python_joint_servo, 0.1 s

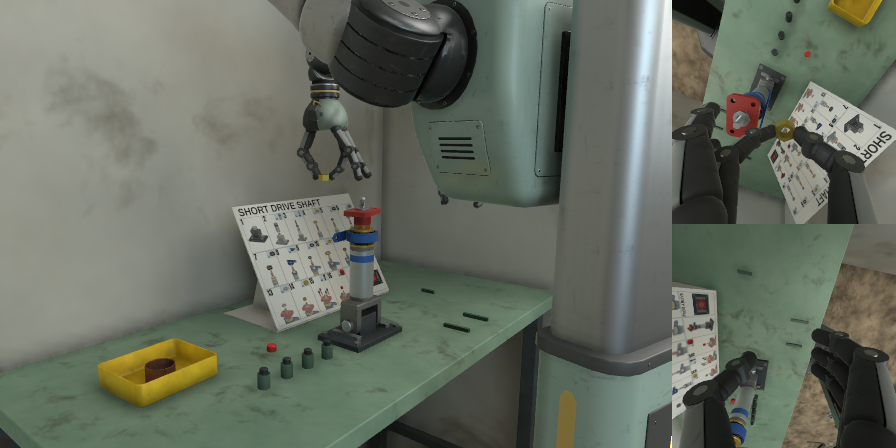R joints 132 53 -133 120 -72 17 -61, 457 -309 279, 0 0 -100, -85 -53 0, 63, tips 0 -41 144, 23 40 146, 0 40 146, -23 39 147. L joints 128 16 -115 103 -69 32 34, 494 54 353, -1 0 -100, 78 62 0, 16, tips 0 19 144, 23 -78 145, 0 -15 146, -23 -84 143. Torso joints 751. Base. Camera -437 635 423, 83 -54 -16, -55 -84 0
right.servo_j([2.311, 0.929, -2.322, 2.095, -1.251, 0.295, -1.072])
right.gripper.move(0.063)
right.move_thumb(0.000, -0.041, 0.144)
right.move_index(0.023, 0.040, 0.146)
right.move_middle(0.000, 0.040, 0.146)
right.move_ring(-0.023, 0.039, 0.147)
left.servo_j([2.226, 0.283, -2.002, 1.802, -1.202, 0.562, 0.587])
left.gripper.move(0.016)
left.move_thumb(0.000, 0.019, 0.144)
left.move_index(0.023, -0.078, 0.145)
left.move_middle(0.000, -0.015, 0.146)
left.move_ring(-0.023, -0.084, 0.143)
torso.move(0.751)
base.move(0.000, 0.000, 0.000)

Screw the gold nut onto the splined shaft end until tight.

right.servo_j([2.309, 0.928, -2.323, 2.094, -1.250, 0.294, -1.072])
right.gripper.move(0.064)
right.move_thumb(0.000, -0.042, 0.145)
right.move_ring(-0.023, 0.040, 0.147)
left.servo_j([2.212, 0.211, -1.926, 1.832, -1.203, 0.556, 0.721])
left.gripper.move(0.001)
left.move_thumb(0.000, 0.005, 0.139)
left.move_middle(0.000, 0.005, 0.136)
left.move_ring(-0.023, -0.089, 0.140)
